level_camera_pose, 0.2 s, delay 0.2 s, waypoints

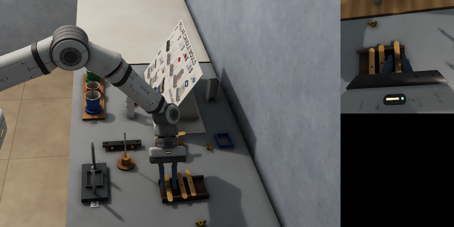R 54 992 888, 8 79 -61, -99 0 -14, 25. Base. Camera 1821, 4 62 78, 100 -6 0
R513748472508579439401500486025 B500500500

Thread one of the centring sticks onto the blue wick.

R513748472509579439401499485000
